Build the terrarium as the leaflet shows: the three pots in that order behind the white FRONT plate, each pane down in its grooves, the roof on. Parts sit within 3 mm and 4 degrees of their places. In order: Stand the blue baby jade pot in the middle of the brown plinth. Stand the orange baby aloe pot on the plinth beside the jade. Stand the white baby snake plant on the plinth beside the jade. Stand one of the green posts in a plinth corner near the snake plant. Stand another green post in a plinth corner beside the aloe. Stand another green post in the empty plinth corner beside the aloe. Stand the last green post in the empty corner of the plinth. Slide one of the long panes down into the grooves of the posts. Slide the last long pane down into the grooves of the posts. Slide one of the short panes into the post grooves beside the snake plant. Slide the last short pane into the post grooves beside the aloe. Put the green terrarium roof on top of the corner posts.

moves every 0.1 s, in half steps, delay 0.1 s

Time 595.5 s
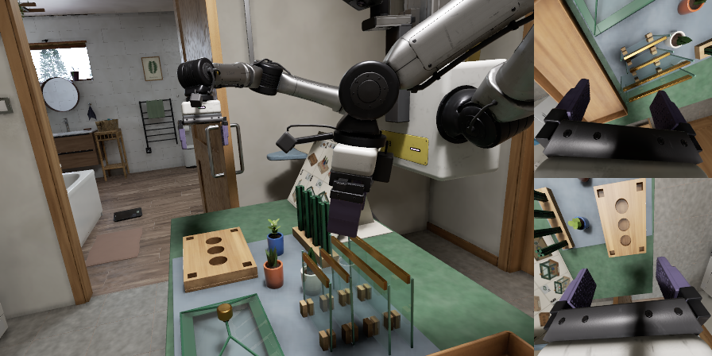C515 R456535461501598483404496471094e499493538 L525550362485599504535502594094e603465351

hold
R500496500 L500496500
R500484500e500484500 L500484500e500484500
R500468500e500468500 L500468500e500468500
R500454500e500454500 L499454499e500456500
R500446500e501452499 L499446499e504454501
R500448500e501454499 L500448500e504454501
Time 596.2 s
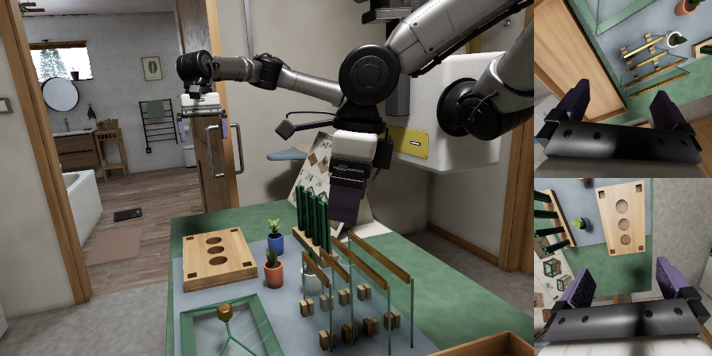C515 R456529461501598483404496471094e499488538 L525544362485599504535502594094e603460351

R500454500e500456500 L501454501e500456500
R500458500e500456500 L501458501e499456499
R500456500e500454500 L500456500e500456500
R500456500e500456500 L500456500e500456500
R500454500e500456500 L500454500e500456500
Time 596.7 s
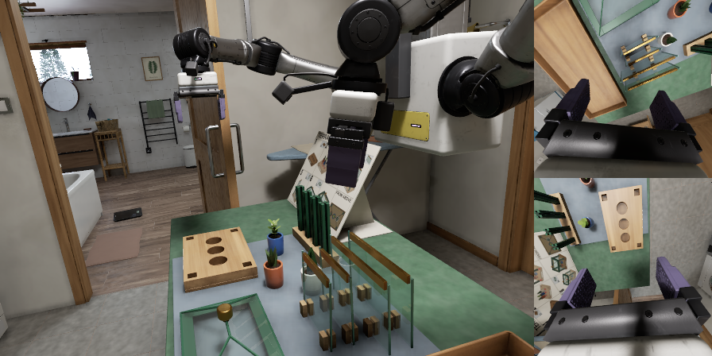C515 R456516461501598483404496471094e499476538 L525532362485599504535502594094e604448352

R500456500e500456500 L500458500e499456499
R500466500e499460501 L500466500e496458499
R500482500e499474501 L500482500e493470499
L500494500
hold
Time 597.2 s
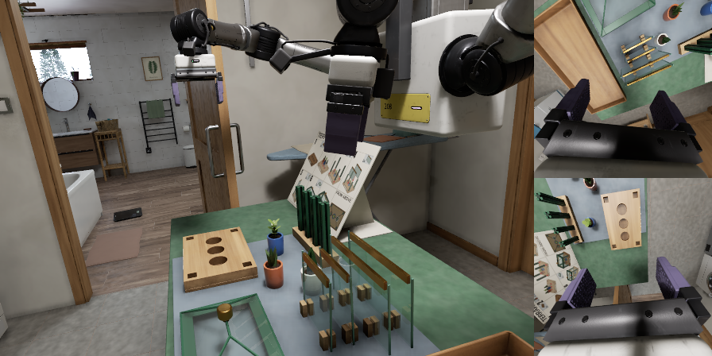C515 R456507461501598483404496471094e499466538 L525522362485599504535502594094e603438351

hold
hold
R500500500500500500468
R506512500496500499500
R514528499491500498500
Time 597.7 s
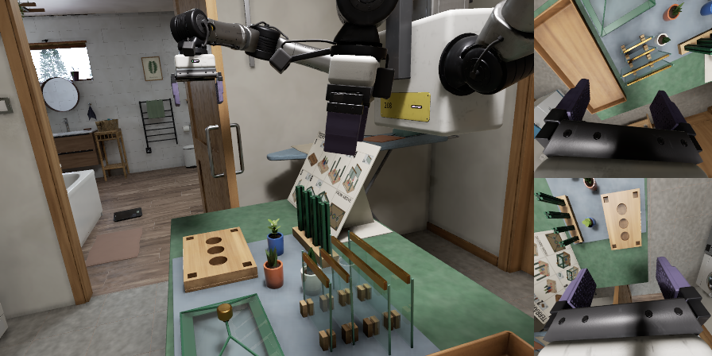C515 R456507461501598483404496471094e499466538 L525523362485599504535502594094e603438351

R527556498486502495500
R539578496480502492500
R548594495474502490500
R551598495471500490500
R551600495471500490500e495566553
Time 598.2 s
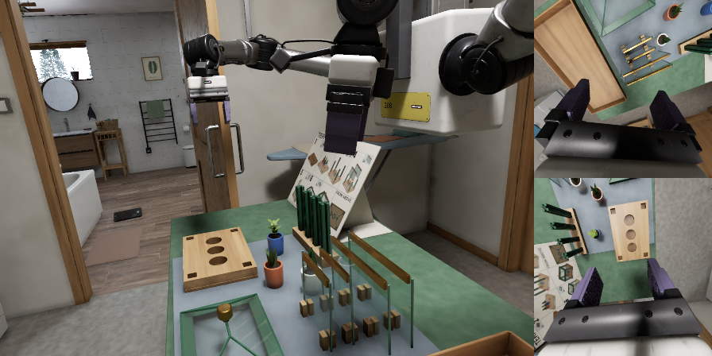C515 R463520460505596471404497472070e497475548 L525522362485599504535502594094e603438351

R551600495471502490500e498568547
R551600495471502490500e500574544
R549600497470502491500e503578541
R549598497470500491500
R551598498471500490500
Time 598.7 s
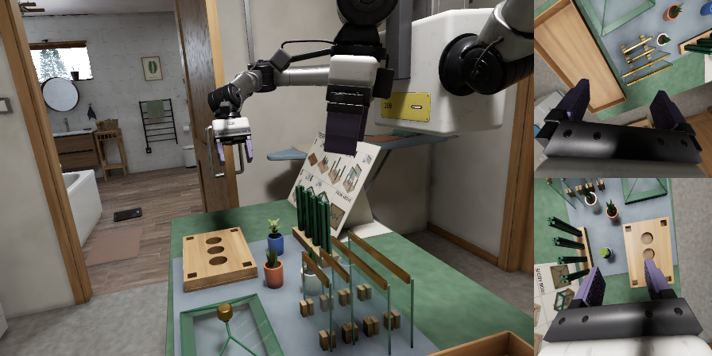C515 R477548459513583446403498474062e496493560 L525523362485599504535501594094e603438351

R552600497471502490500
R549598497470502491500
R548594495473502491500
R542588498474502493500
R534566499480502495500
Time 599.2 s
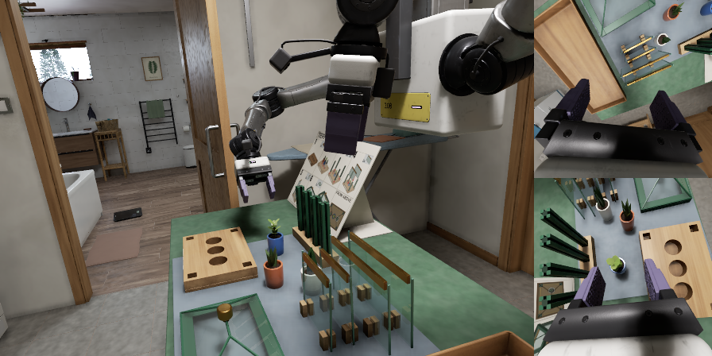C515 R490573458518566427403500475062e500517567 L525522362485599504535502594094e603438351

R521544501487500496500
R510518498
hold
hold
hold
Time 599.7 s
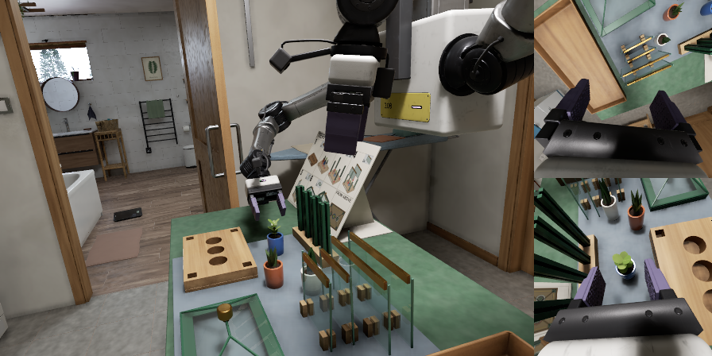C515 R495583457520557420403500476062e505529569 L525522362485599504535502594094e603438351

R501508496
R502520489
R506538476
R507550469
R509554467
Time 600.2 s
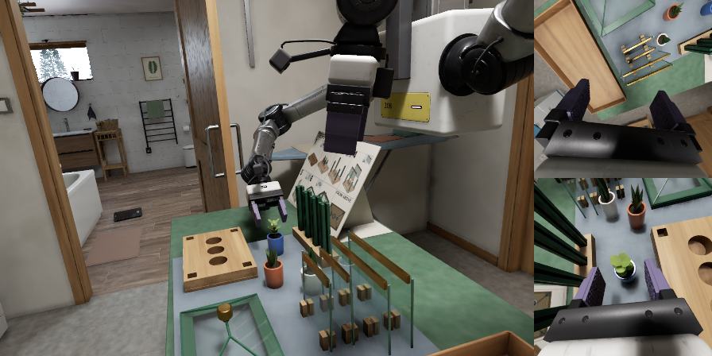C515 R496589454520557421403500476062e505532566 L525522363485599504535502594094e603438351

R509550470
R506538479
R504524484
R500510494
hold
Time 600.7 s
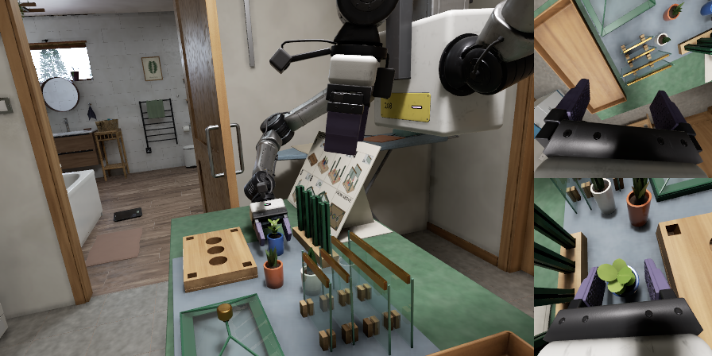C515 R497598448520557421403500476062e506540558 L525522362485599504535502594094e603438351

hold
hold
R500500500500500500460
R500500500500500500460
R500500500500500500460
R500500500500500500460
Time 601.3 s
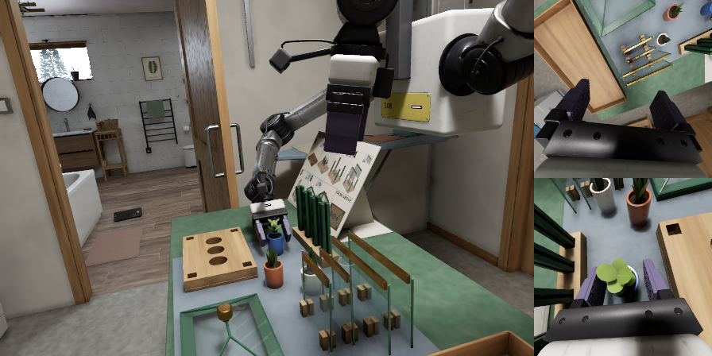C515 R497599448520557421403500476054e506540558 L525522362485599504535502594094e603438351

R500500500500500500460
R500500500500500500460
R500500500500500500490
R500500500500500500490
R500500500500500500490
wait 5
R499486499e493482499
R496470499500502500500
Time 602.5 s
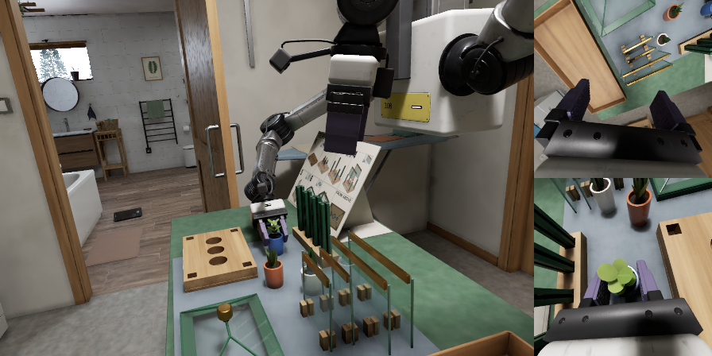C515 R497598448520557421403500476042e506540558 L525522362485599504535502594094e603438351

R473450497500506500500
R448442498500510500500
R418446495500516500500
R398460493500520500500
R389476490500520500500
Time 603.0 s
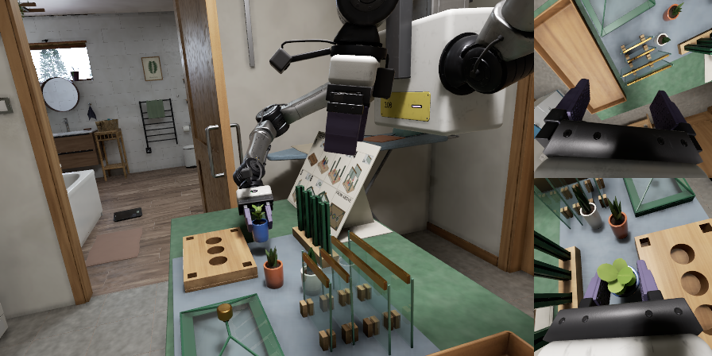C515 R488588448514558420402500483042e502532558 L525523363485599504535502594094e603437351

R391486492499520501500
R401496493499518501500
R413502493500516500500
R437518494500512500500
R462530497500508500500
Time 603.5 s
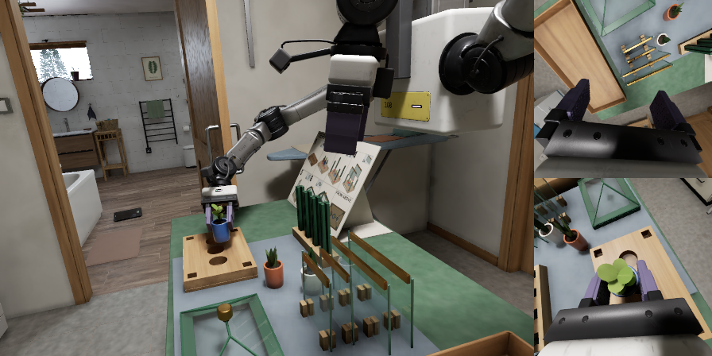C515 R460584445501557418400500500042e501533550 L525522362485599504535502594094e603437351

R484532499
R494522500
hold
R500502500
hold
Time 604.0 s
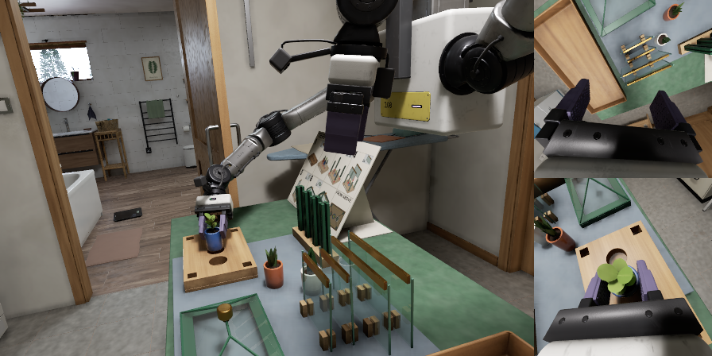C515 R456590445499557418400500502042e502537546 L525522362485599504535502594094e603437351

hold
hold
R500504500
R501508499501500501500
R501512499
R501514499
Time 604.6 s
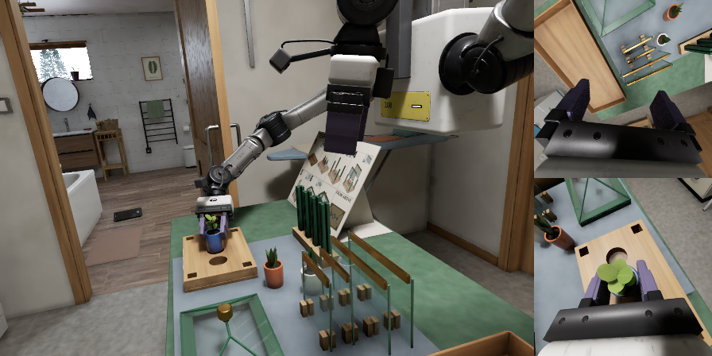C515 R457591445498558418400500502042e503538546 L525522362485599504535502594094e603437351

R500520500
R500524500
R500522500
R499516501
R499510501
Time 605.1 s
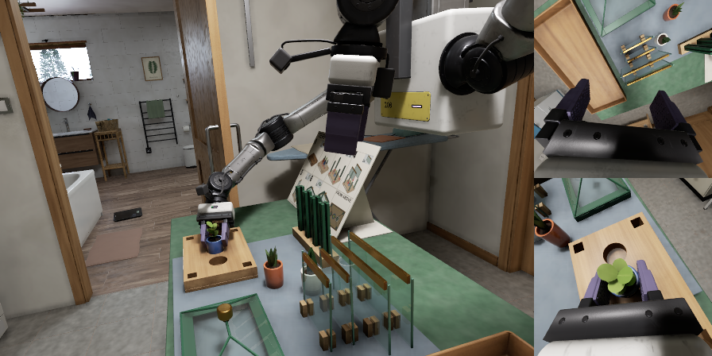C515 R457596445498558418400500502042e504541544 L525522362485599504535502594094e603437351

hold
hold
R500504500500502500511
hold
hold
hold
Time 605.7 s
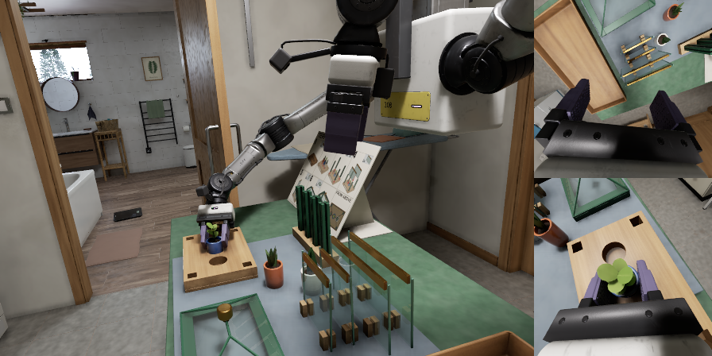C515 R457597445498557418400500503042e504541544 L525522362485599504535502594094e603437351

hold
hold
R500496500
R500488506
R501476514
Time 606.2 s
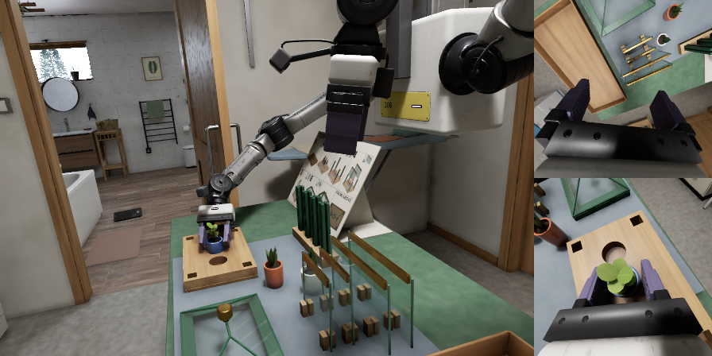C515 R457597445498558418400500503053e504542544 L525522362485599504535502594094e603437351

R500454527500498500500
R501434534500494500500
R504414525500484500500e482446538
R512408508500474500500
R522412485500466500500
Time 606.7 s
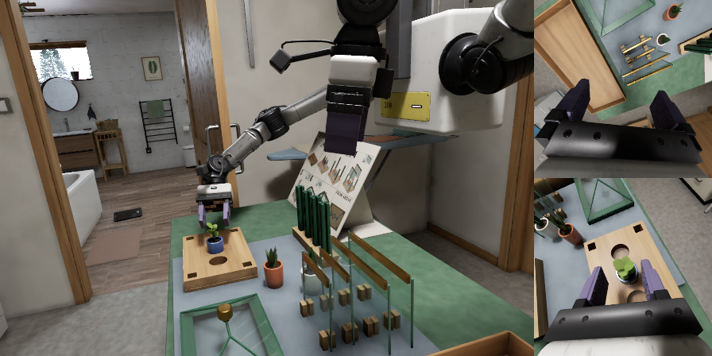C515 R457581451503558418400500496053e502533552 L525523363485599504535501594094e603438351

R536428467500464500500
R552452447500462500500
R564472434500462500500
R574496426500464497500
R575512425500464497500
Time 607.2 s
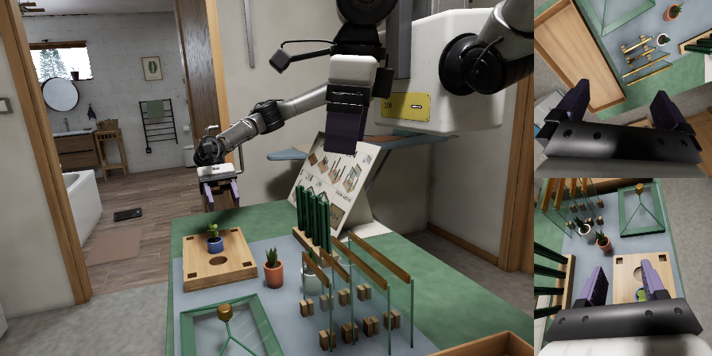C515 R469568440529558424407499464053e498527545 L525522362485599504535502594094e603438351

R572532428500464500500
R568544432500464500500
R559556443500466500500
R549558453500470500500
R536550467500478500500
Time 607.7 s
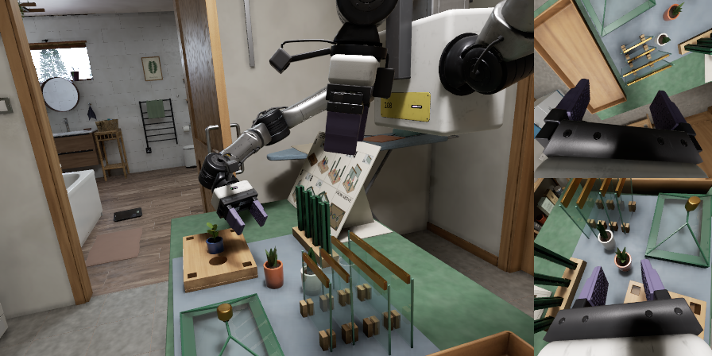C515 R486578423551557436422500437053e501533524 L525522362485599504535502594094e603438351

R522532479500486500500
R508516491
hold
hold
hold
R503508497500500500509
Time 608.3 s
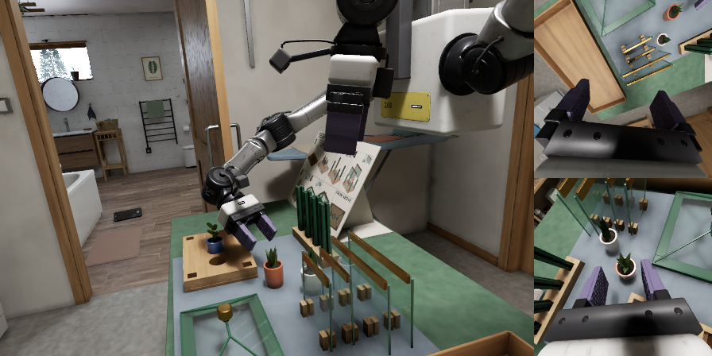C515 R490584419557557441428500431053e504537515 L525522362485599504535502594094e603438351

R508520491
R518538484
R523550478
R524554474
R522550477
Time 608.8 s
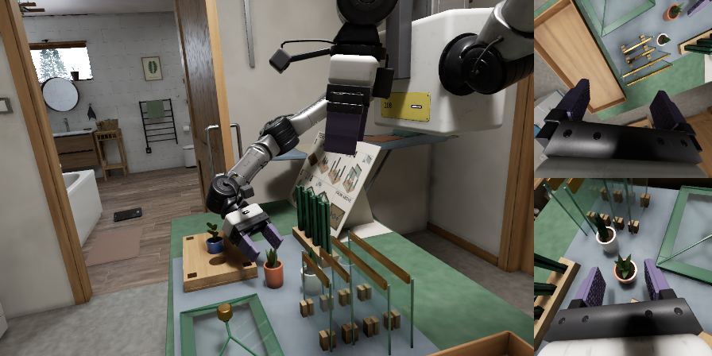C515 R493590416557557441428500431062e507540511 L525522362485599504535502594094e603438351

R516538482
R510524490
R504510496
hold
hold
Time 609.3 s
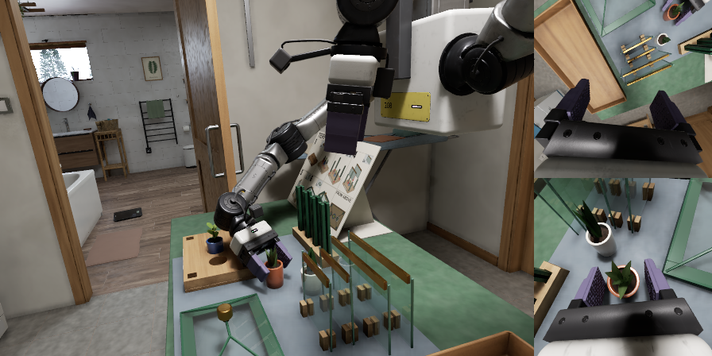C515 R497599412557557441428500431062e511544504 L525522362485599504535502594094e603438351

R500500500500500500460
R500500500500500500460
R500500500500500500460
hold
R500500500500500500460
R500500500500500500460
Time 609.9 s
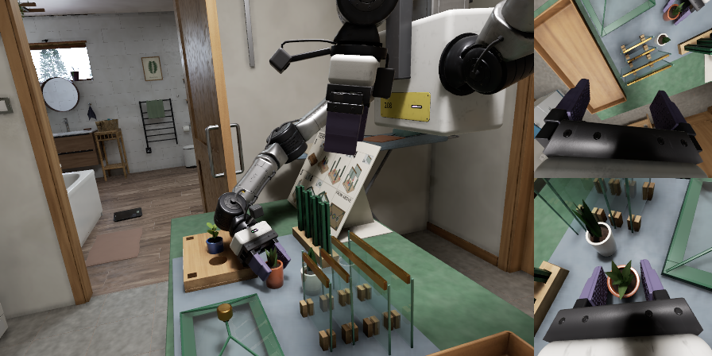C515 R497599412557557441428500431047e511544505 L525522362485599504535502594094e603438351

R500500500500500500490
R500500500500500500490
R500500500500500500490
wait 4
R500486500
R499470504500502500500
R494448524500508500500
R491436548500516500500e454468602
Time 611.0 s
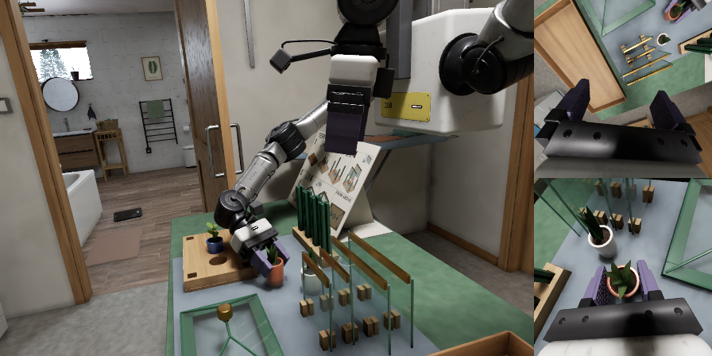C515 R497596412556557441428500431043e510543507 L525522362485599504535502594094e603438351

R487436576500524500500
R484442591500530500500
R477450599499534499500
R469458599499534499500
R454470597499534499500
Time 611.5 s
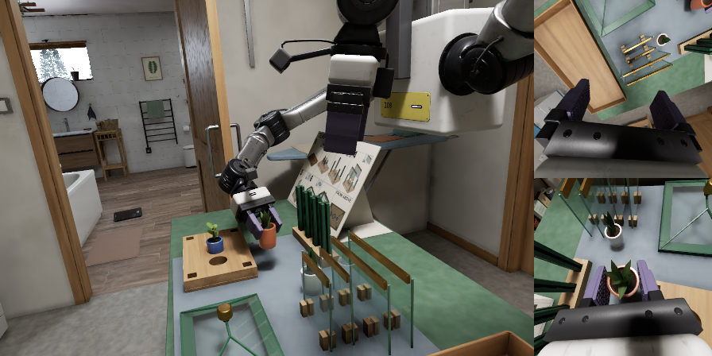C515 R493581431542558430414500449043e501535538 L525522362485599504535501594094e603438351

R441480593500534500500
R424494582500534500500
R411506570500534500500
R402518553500534500500
R398524539500532500500e503504506
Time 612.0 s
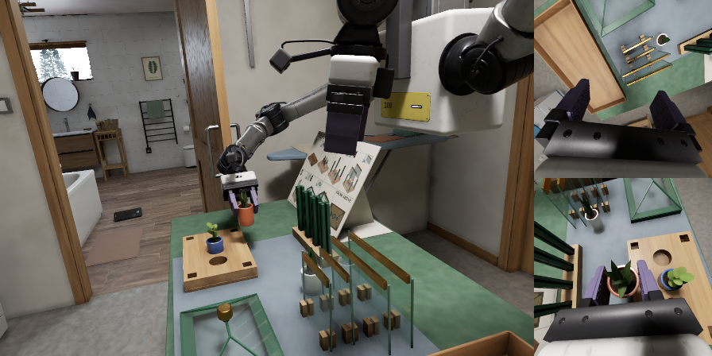C515 R479577451521558421404500474043e502530561 L525523363485599504535501594094e603438351

R403528525500530500500
R416530515500526500500
R442536507500518500500
R466540501499510501500
R486534501
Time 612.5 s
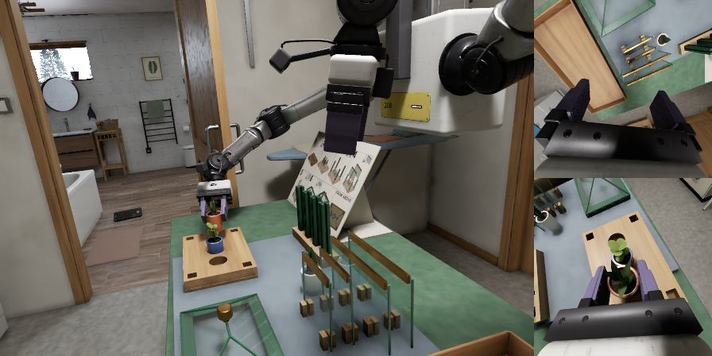C515 R455585460500557418400500500043e503534559 L525522362485599504535502594094e603438351

R496524499501502501500
hold
R500502500
hold
hold
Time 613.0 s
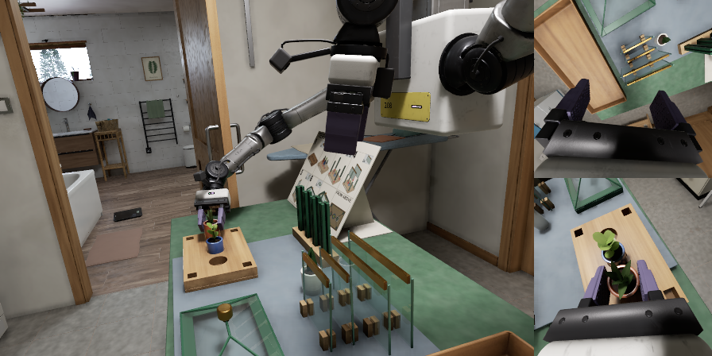C515 R453590460498558418400500502043e504537556 L525522362485599504535502594094e603438351

hold
R500504500
R501508499499500499500
R501512499
R501514499
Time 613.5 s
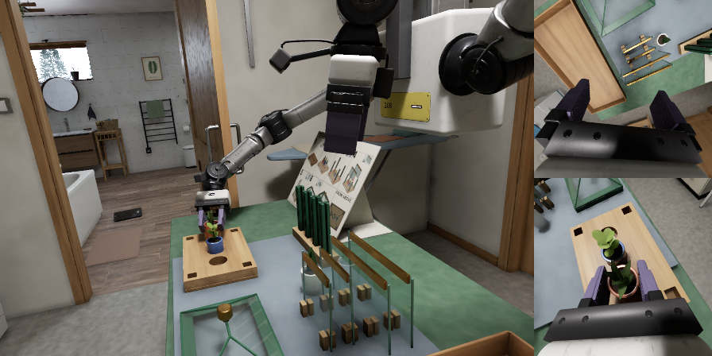C515 R453591460498557418400500502043e504537556 L525522362485599504535502594094e603438351

R500520500
R500524500
R500522500
R500516500
R500510500
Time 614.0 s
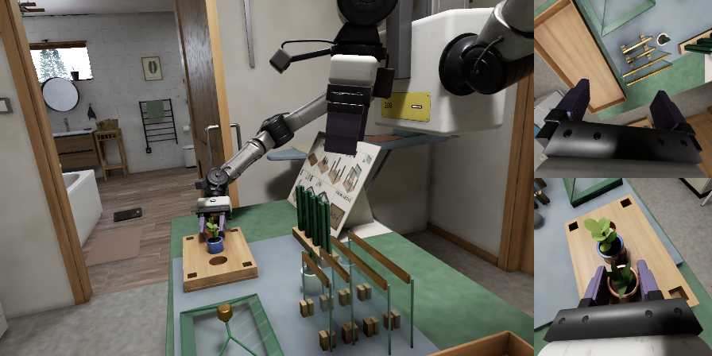C515 R453596460498557418400500502043e505541554 L525522362485599504535502594094e603438351

R500504500
hold
hold
R500504500500500500510
hold
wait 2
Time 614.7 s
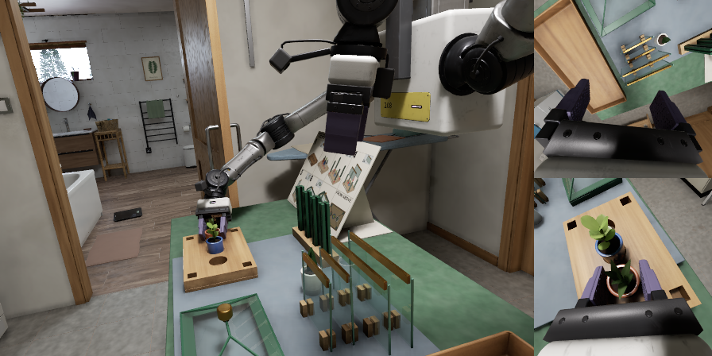C515 R453597460499557418400501502052e506541554 L525522362485599504535502594094e603438351

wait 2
R500492506
R499482513
R500460524
R500436533
R501410531
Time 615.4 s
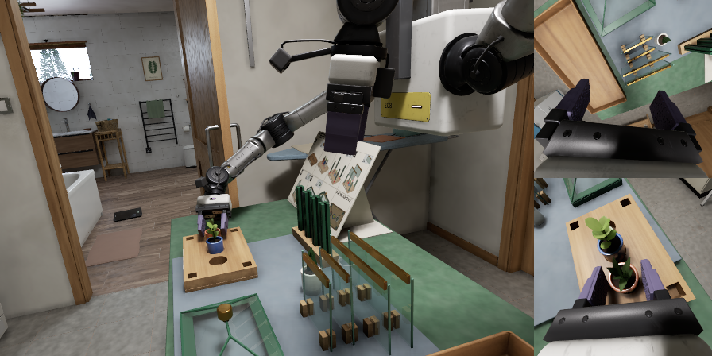C515 R453595461498557418400501502053e505539557 L525522362485599504535502594094e603438351

R501396520
R500388506e483428530
R500386500e484426523
R506388508500498500500
R517394526
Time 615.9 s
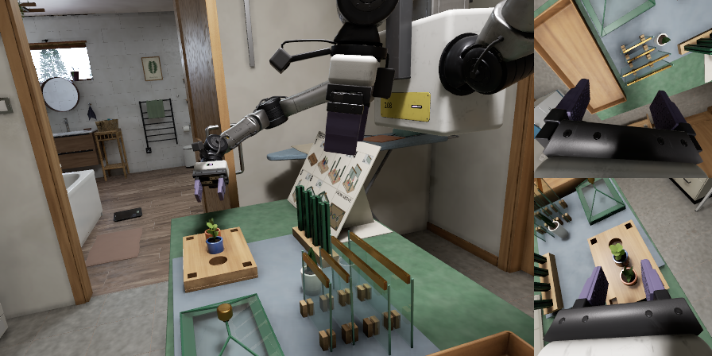C515 R453568466498557418400500502053e502523568 L525522362485599504535502594094e603438351

R530408547503496500500
R544428568503492500500
R554448583503490500500
R560464591501490499500
R562470595501492499500
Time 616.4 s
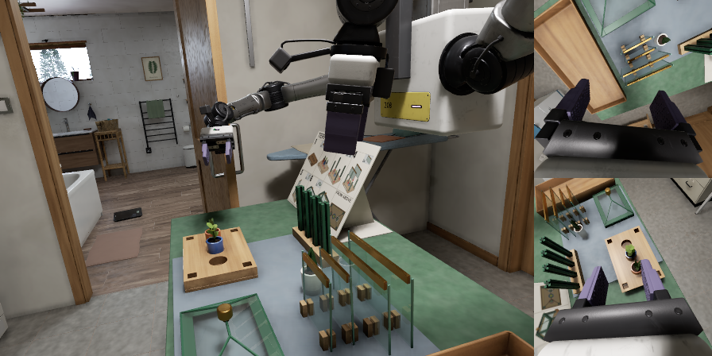C515 R462546479501559419400500498053e507510584 L524522362485599504535502594094e603438351

R562472595503490500500
R562472595503490500500
R560472594503490500500e569478572
R562474595503490500500e575478569
R562472595503490500500e579480565
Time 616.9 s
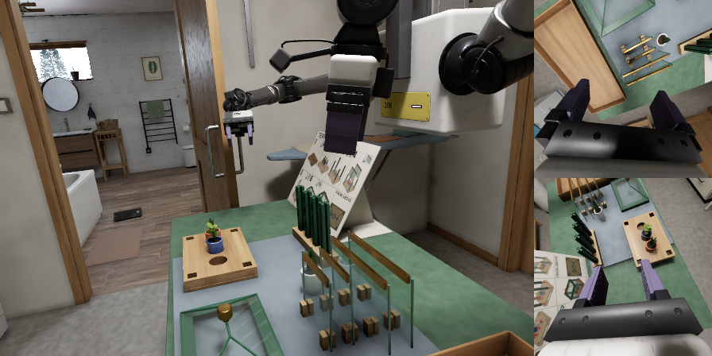C515 R477539503507561421400500491053e524505605 L525522362485599504535501594094e603438351

R562472595503490500500e583484560
R562472595503490500500e587484556
R560472597503490500500e591482552
R560472597503490500500
R559472593503490500500
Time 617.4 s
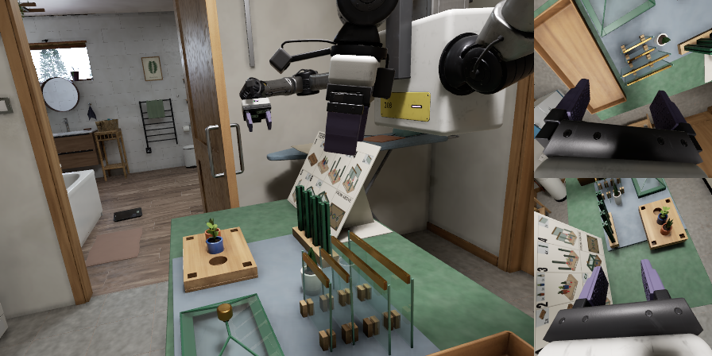C515 R493531527513563423401500483053e546500620 L525522362485599504535501594094e603438351

R557474588503490500500
R547478576500492500500
R533484555500494500500
R518490530
hold
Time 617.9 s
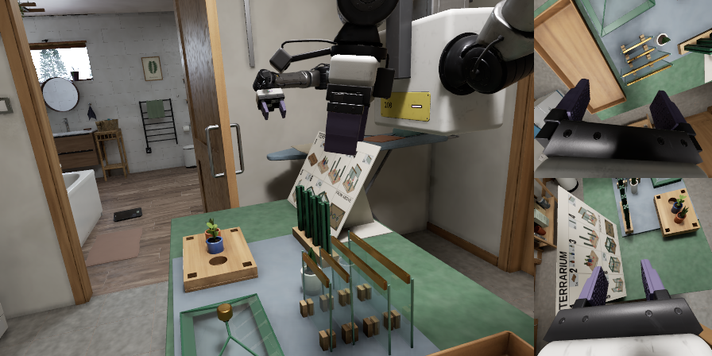C515 R506525548517564425403500477053e566496627 L525523363485599504535501594094e603438351

hold
hold
B500500497
B500500489
B500500478
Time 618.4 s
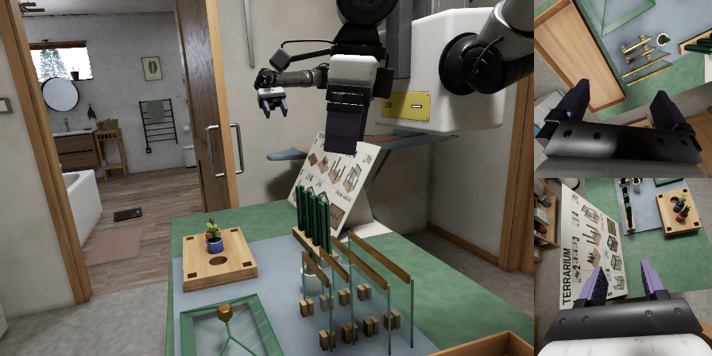C515 R507525549518564425403500476053e568496628 L525522362485599504535502594094e602437351

B500500465
B500500454
B500500443
B500500435
B500500427
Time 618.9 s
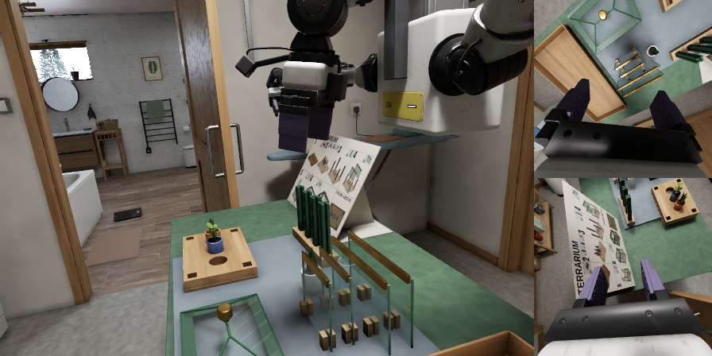C515 R517525562508564424401500489053e587496632 L510522375486599506547502588094e585437354

B500500422
B500500419
B500500417
B500500418
B500500420
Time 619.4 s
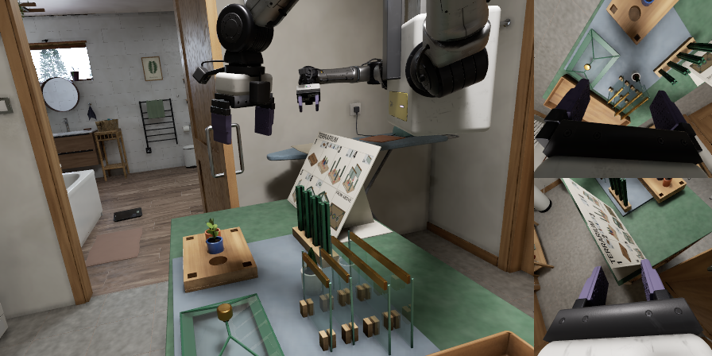C515 R542525585487564424401500517053e629496633 L484522407488599510570502572094e551437366

B500500425
B500500431
B500500438
B500500448
B500500458
